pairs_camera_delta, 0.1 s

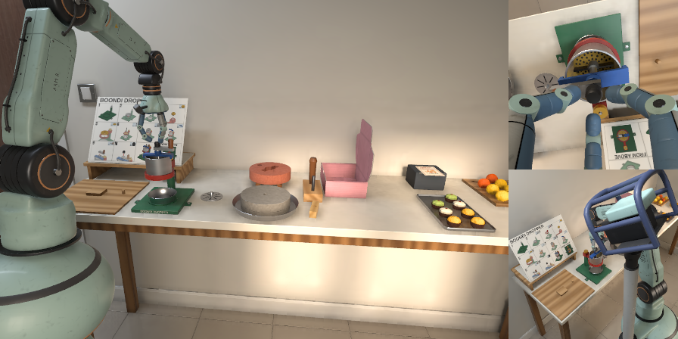R -340 -111 1162, 0 94 34, -69 -24 68, 31, tips 0 -24 147, 20 12 146, -21 12 147. Base. Camera 525, 0 -95 -33

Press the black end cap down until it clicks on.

position x=-1 y=-2 z=+0 rotation rx=-0.6 ry=+0.0 rz=+0.0 grip=-1 thumb thumb_x=+0 thumb_y=+0 thumb_z=+0 index index_x=+0 index_y=+0 index_z=+0 middle middle_x=+0 middle_y=+0 middle_z=+0 | base forward=+0 left=+0 turn_left=+0.0
